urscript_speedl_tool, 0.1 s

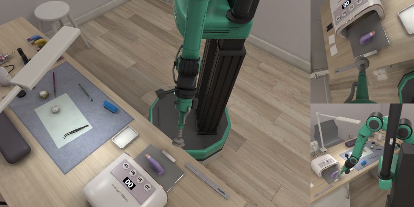R 77 738 401, -9 84 -54, -49 43 76, 40. Camera 812, 0 79 62, 100 0 0

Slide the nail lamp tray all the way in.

speedl(in_tool([-0.030, 0.034, 0.068, 0.00, 0.00, 0.00]), a=5)
rq_move(0)
